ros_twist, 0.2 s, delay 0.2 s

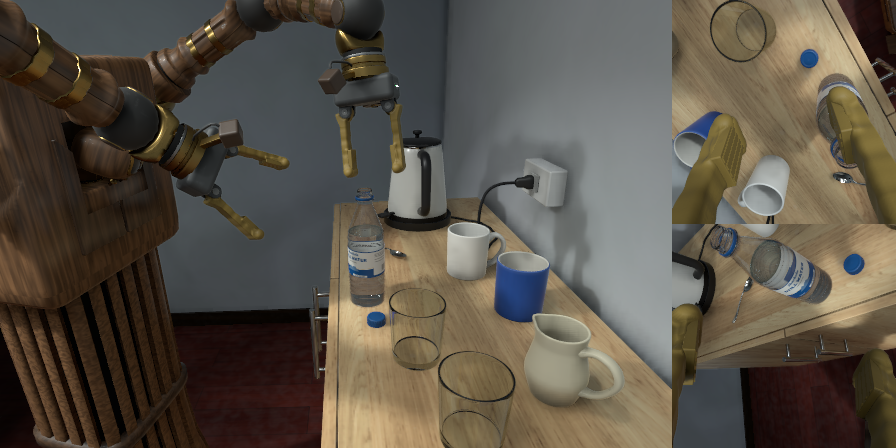R 421 -21 235, 55 56 -62, -16 -66 -74, 100. L 571 36 272, 12 -16 -98, -99 9 -13, 56. Camera 679 -572 413, -25 90 -35, 97 25 -5

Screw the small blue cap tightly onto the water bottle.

right_twist: {linear: {x: 0.007, y: 0.091, z: -0.076}, angular: {x: -0.95, y: -0.62, z: 0.49}}
right_gripper: {position: 0.100}
left_twist: {linear: {x: 0.001, y: 0.003, z: -0.240}, angular: {x: 0.38, y: 0.13, z: -0.11}}
left_gripper: {position: 0.056}
